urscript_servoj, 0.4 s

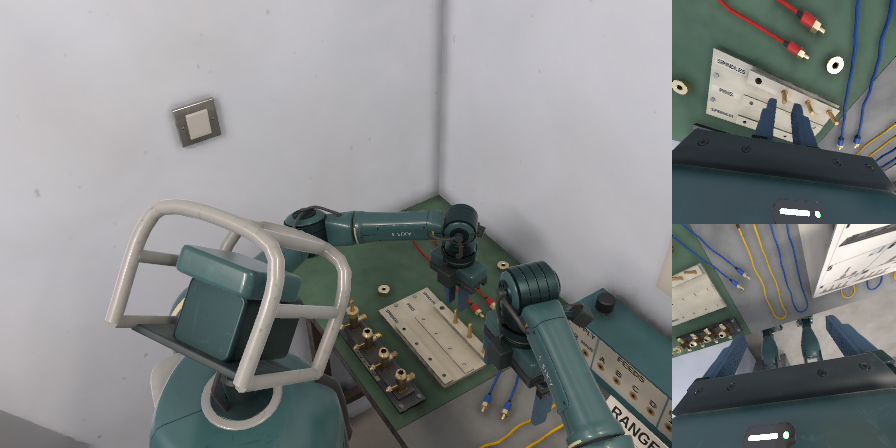R joints 99 22 -74 98 -78 108 -101, 413 -51 267, 0 0 -100, 0 -100 0, 110. L joints 70 46 -66 85 -104 98 -127, 523 279 85, 0 0 -100, 30 -95 0, 22. Torso joints 351. Base. Camera -5 -517 1096, 26 73 -64, 92 -39 -8
servoj([1.7349, 0.3815, -1.2919, 1.7077, -1.3649, 1.8816, -1.7611]) # right
rq_move(0) # right
servoj([1.2299, 0.7946, -1.1571, 1.4842, -1.8219, 1.7120, -2.2166]) # left
rq_move(205) # left
set_torso([0.351])
set_base([0.000, 0.000, 0.0000])

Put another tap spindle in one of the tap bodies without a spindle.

servoj([1.2221, 0.7951, -1.1608, 1.4849, -1.8303, 1.6992, -2.2173]) # left
